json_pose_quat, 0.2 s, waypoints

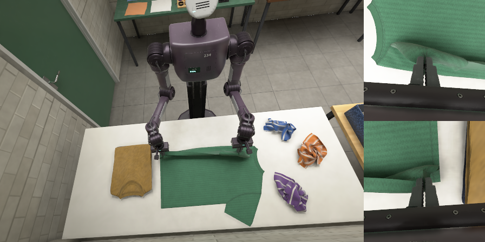R 464 -291 892, 13 1 -99, -1 -100 -1, 3. L 512 195 966, 20 0 -98, -1 -100 0, 3. Base. Camera 805 -90 2014, -45 -4 -89, 7 99 -9
{"right": {"position": [0.464, -0.291, 0.892], "rotation": [0.004, -0.998, 0.004, -0.066], "gripper": 0.003}, "left": {"position": [0.512, 0.195, 0.966], "rotation": [0.001, -0.995, 0.003, -0.100], "gripper": 0.003}, "base": [0.000, 0.000, 0.000]}

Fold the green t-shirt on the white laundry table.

{"right": {"position": [0.484, -0.292, 0.883], "rotation": [0.001, -1.000, 0.002, -0.016], "gripper": 0.001}, "left": {"position": [0.552, 0.195, 0.948], "rotation": [-0.003, -0.997, 0.002, -0.082], "gripper": 0.000}}
